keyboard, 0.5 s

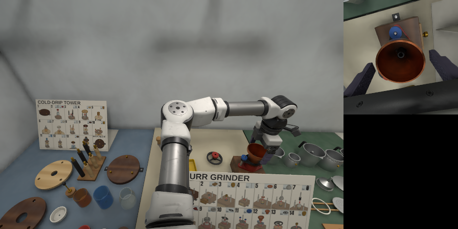R 368 504 416, 0 100 1, -5 1 -100, 102. Base. Camera 1474, 0 60 80, 100 0 0

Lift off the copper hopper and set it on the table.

> r6 x29
